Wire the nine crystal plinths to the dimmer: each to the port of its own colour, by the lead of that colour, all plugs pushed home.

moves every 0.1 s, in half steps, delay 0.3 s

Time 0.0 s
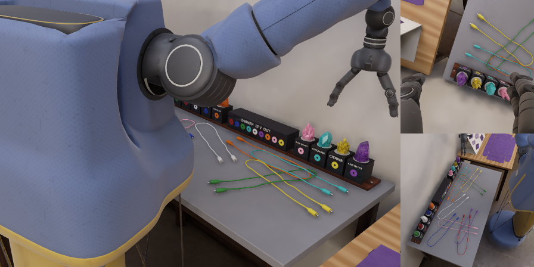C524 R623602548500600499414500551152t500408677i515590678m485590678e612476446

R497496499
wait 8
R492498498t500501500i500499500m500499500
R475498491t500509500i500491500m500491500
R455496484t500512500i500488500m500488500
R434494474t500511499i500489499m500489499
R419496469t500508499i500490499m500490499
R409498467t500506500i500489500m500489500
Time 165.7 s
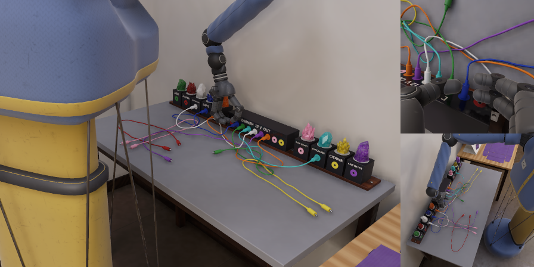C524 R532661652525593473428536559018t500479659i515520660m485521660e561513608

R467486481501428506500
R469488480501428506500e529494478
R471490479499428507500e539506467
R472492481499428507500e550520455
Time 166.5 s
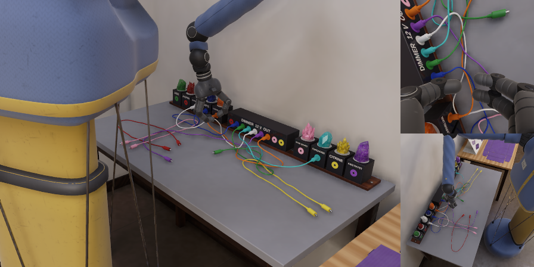C524 R516654645527596506411527464018t500479659i515520660m485520660e569504603

R474496482496426505500e527480474
R475496484496426505500
R476498486493426504500e532502467
R475500484493428504500e543544445
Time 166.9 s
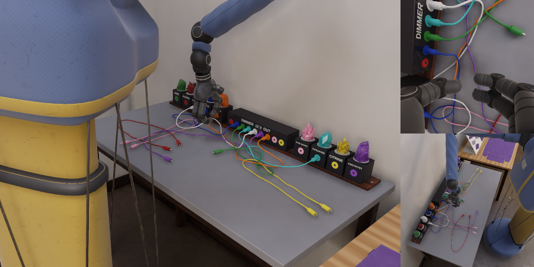C524 R511654642516597516444522420018t500479659i515520660m485520660e576503596

R475500484493426504500e535542451
R476498486494426501500
R474498489493426499500e505508493
R471500488493426499500e504520491
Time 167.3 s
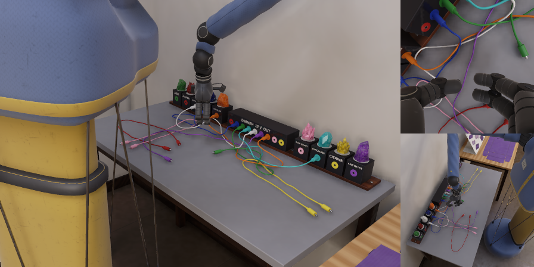C524 R505654638504599517495517402018t500479659i515520660m485520660e582504590

R472502486495424498500e497504504
R473502483495426496500
R470500482495426496500
R469502485495428496500e483516516
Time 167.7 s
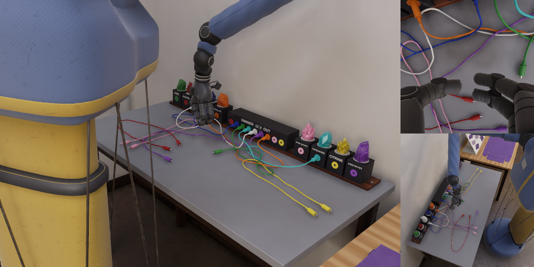C524 R500654636496599511549512414018t500479659i515520660m485520660e583507588

R468504483494426494500e481518519
R467506481496426493500e470504532
R464508481499426494500e460498540
R461514478499428494500e470524525
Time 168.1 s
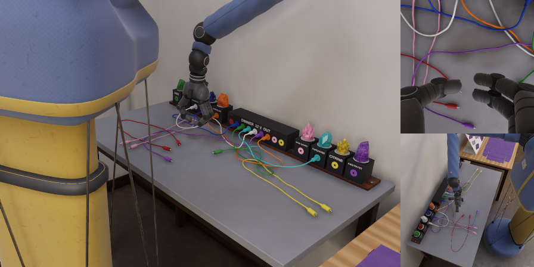C524 R493656631494600503591506460018t500479659i515520660m485520660e577507594

R461518478499432494500e469532523
R466528480500452496500e468526524
R471536484501474497500e471532518
R481536490499488498500
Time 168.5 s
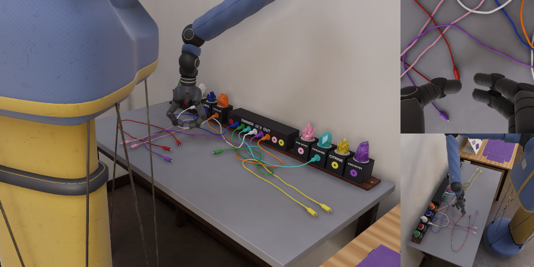C524 R486658628498600500600502509018t500479659i515520660m485520660e571509600

R493528495
R497512499
hold
hold
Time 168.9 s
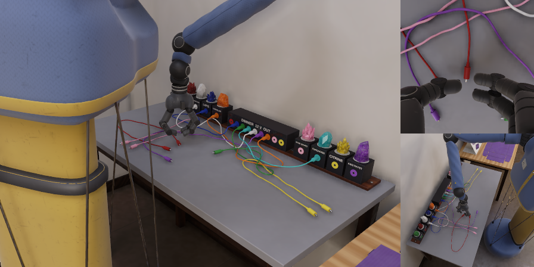C524 R481666625500600499594500533018t500479659i515520660m485520660e564516605

hold
R494508510502502499500
R491518521503506501500
R490528524503506501500
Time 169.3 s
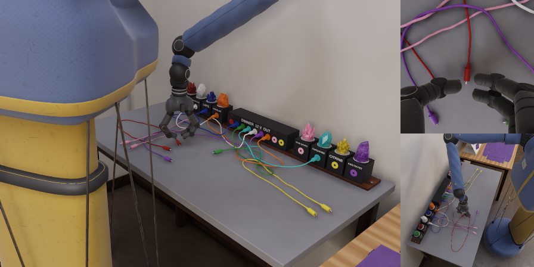C524 R481667624500600499594500533018t500479659i515520660m485520660e564516605

R493532517502504499500
R496528509
R496520502
R497508499
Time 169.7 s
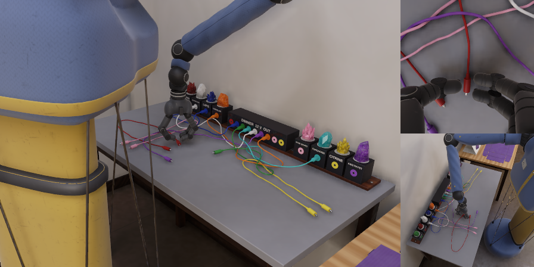C524 R479674629500600500595500530018t500479659i515520660m485520660e561521606

hold
hold
Rt500504500i500495500m500495500
R497498499
Rt500504500i500495500m500495500
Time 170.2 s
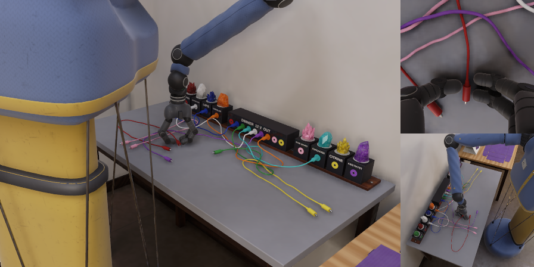C524 R479676630500600501595500530018t500480658i515520660m485520660e560523606

Rt500503500i500495500m500495500
Rt500498500i500495500m500501500
Ri500495500m500501500
Ri500495500
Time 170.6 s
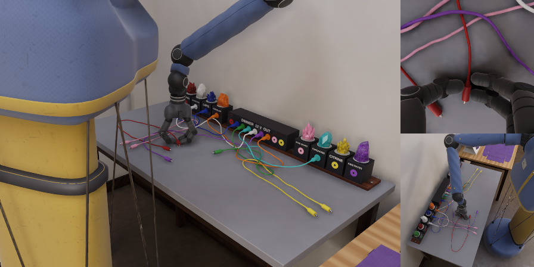C524 R479676630500600501595500530008t500484659i515514660m485515660e560523606

Ri500495500
Ri500495500
Rt500506498i500497498m500496499
Rt500515493i500491494m500489495
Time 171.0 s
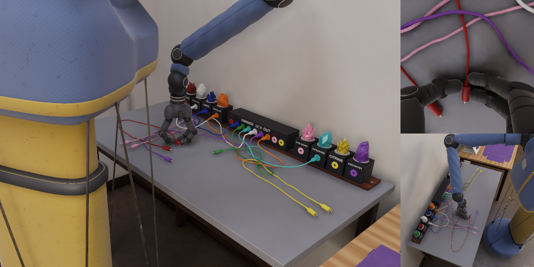C524 R479676630500600501596500530009t500481658i515509660m485515660e560523606

Rt500522486i500485489m500483490
Rt500522485i500482488m500481489
Rt500521486
Rt500519488i500483489m500482490
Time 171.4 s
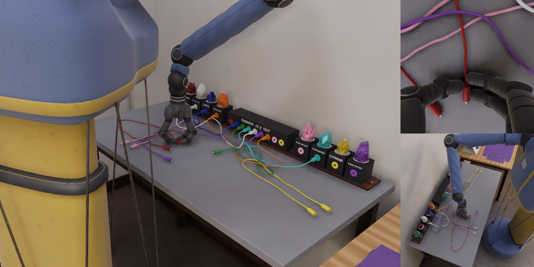C524 R479676630500600501596500530003t500485657i515508660m485514660e560523606

Rt500516490i500485491m500485492
Rt500514492i500487493m500486494
Rm500486493
Rt500515492
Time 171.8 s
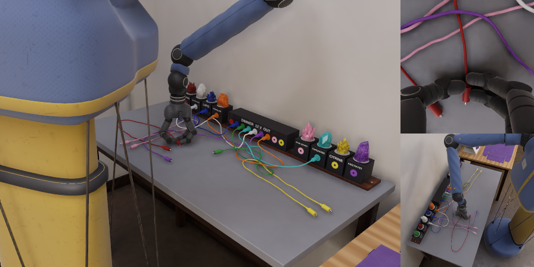C524 R479676630500600501595500530002t500486657i515507660m485514659e560523606

Rt500517490i500484491m500484491
Rt500519488i500483489m500482490
Rt500521486i500481488m500480489
hold
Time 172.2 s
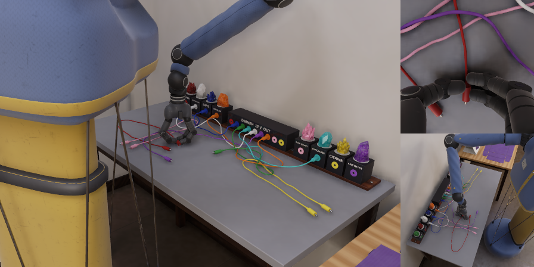C524 R479676630500600501595500530002t500486657i515507660m485514660e561523606

R499488498
R499470498
R496448502500512500500
R497432506500532500500
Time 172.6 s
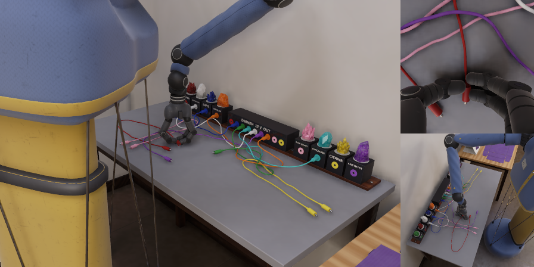C524 R479675629500600501595500530002t500486658i515507660m485513660e561523606

R497428515501550497500e512464501
R495434528500564496500
R490446540498572496500
R492460548498576496500
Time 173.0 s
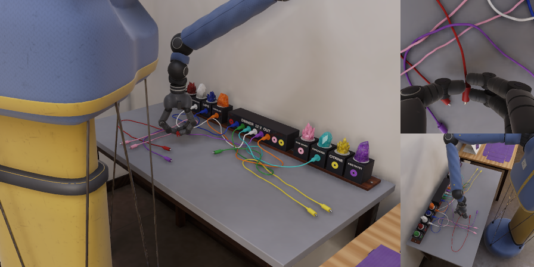C524 R479664631500600501599499513002t500486658i515507660m485513660e563518605

R493472549498576496500
R494478551500576496500
R493484549498576496500e480510513
R492490548498576496500e476512515
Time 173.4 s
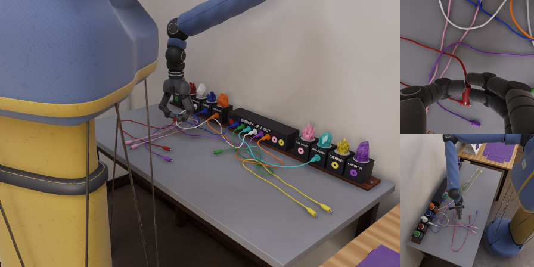C524 R478654640503600499591497459002t500486658i515507660m485513660e562514607

R492494548498576496500
R493496547498576496500
R493496547499576498500
R492498545497574499500
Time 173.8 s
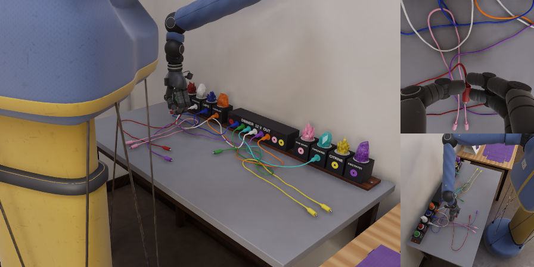C524 R477651653504600495546494412002t500486658i515507660m485513660e557517611

R494498544497576499500
R495498546497576499500e482498512
R494498544497576499500e481490515
R492496545498574501500e486510508
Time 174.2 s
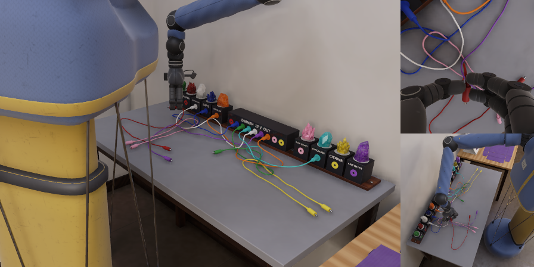C524 R476651663501600491489491401002t500486658i515507660m485513660e553523612

R494498544498574501500
R497496545499576503500
R497496545497576504500
R495498546497576504500
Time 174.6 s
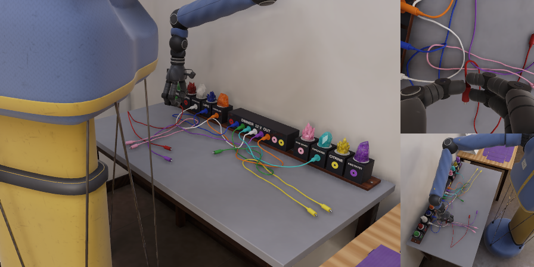C524 R475651674495599489437489424002t500486658i515507660m485513660e550524613

R493500547499576503500
R493498547499576503500
R494500549500576504500e494528494
R495504553502574504500
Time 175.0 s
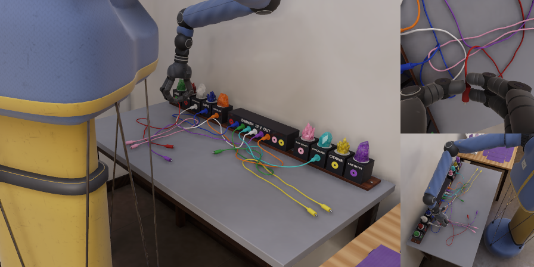C524 R474651684487599493405485472002t500486658i515507660m485513660e549532611

R495508555502576504500
R496512556502576504500
R496520556502570504500
R496530556504566503500
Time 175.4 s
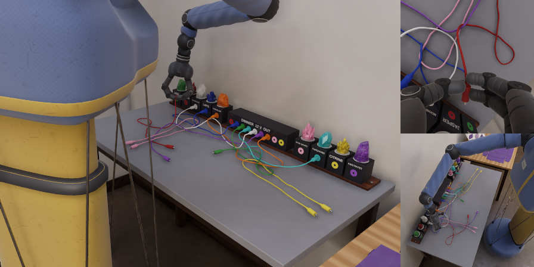C524 R473652697482598501406483529002t500486658i515507660m485513660e547538610

R502538549504552503500
R505542538503528501500
R504538525504510498500
R503528514504502498500
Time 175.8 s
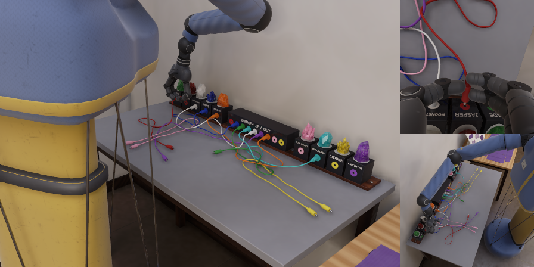C524 R473658708483598510428481567002t500486658i515507660m485513660e543545610

R501514506
hold
hold
R498498496500500500500
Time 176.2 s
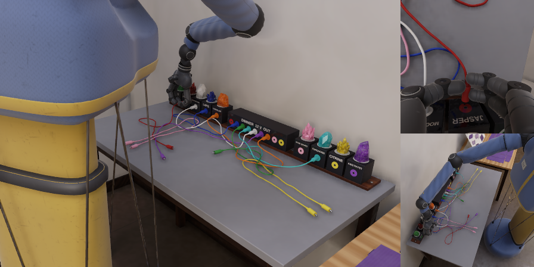C524 R475666713483598512434480573002t500486658i515507660m485513660e537549611

hold
R499498503498498501500
R502500508497492504500
R506500511496492505500
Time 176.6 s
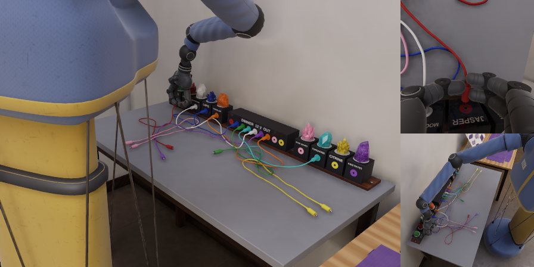C524 R475666713483598512434480573002t500486658i515507660m485513660e537550611

R514498513
R515496515
R515496515
R515496515
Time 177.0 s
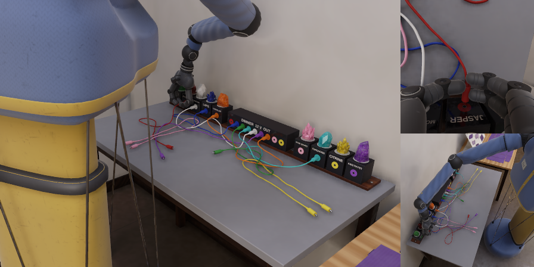C524 R477666716480598509432480570002t500486658i515507660m485513660e534549613

R514496513
R510496510
Rt500523485i500480487
hold
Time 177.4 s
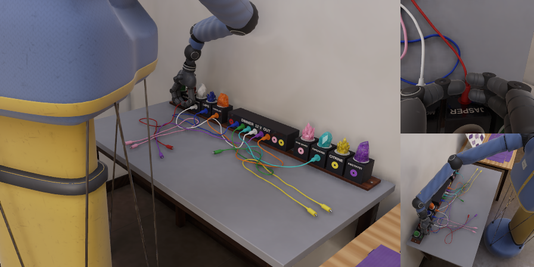C524 R478666717480598509432480570002t500486658i515507660m485512660e532548614

hold
hold
hold
hold
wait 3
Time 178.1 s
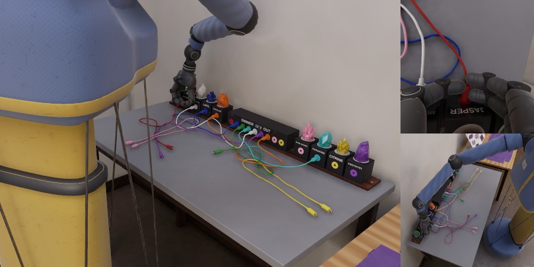C524 R478666717480598509432480570001t500486658i515507660m485512660e532548614

R507496508
R504496503t500522485
Rt500516489i500488491m500487492
Rt500504497i500502497m500498497
